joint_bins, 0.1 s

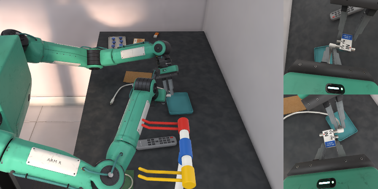R joints 66 12 -68 87 -124 68 -2, 673 112 852, 36 48 -80, 90 -39 17, 34. L joints 57 27 -37 74 79 -87 97, 733 155 861, 11 -62 -78, -89 28 -35, 11. Torso joints 529. Camera 491 -782 1651, 9 76 -64, 99 -11 1

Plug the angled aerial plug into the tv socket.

128 128 128 128 128 128 128 0 129 127 128 126 128 128 127 0 128
